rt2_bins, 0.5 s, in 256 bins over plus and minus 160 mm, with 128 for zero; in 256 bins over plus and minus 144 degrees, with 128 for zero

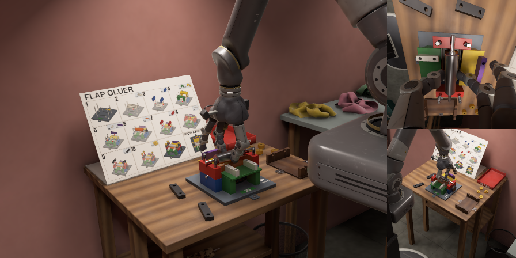R 555 -38 101, 4 0 -100, 99 -11 4, 21, tips 0 -25 175, 30 95 176, 0 20 178, -30 95 176. Base. Camera -238 735 547, 74 -60 -32, -64 -77 -4

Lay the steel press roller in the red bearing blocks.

0 128 128 118 128 128 128 244 128 128 128 128 128 128 128 128 128 128 128 128 128 128 128
